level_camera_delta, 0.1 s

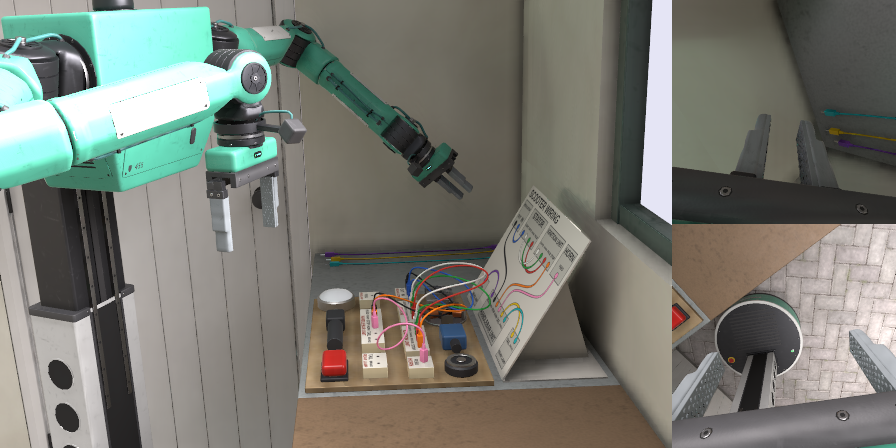R -136 295 1028, 0 100 0, -43 0 -90, 110. L 288 459 1855, 72 69 0, -60 62 51, 24. Base. Camera 671, -1 27 96, 100 5 0

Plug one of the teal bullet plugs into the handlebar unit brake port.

R500500500 L531517545524522498500 B500500500
